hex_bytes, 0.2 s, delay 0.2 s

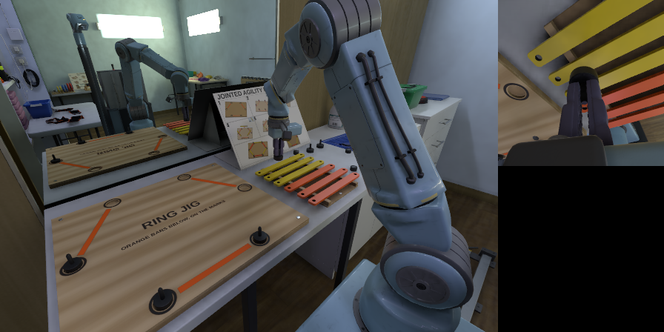R 86 302 712, -1 100 0, 93 1 36, 6. Base. Camera 399, -1 44 90, 100 3 0

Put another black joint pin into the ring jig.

7725D285A800800800FEC800800800
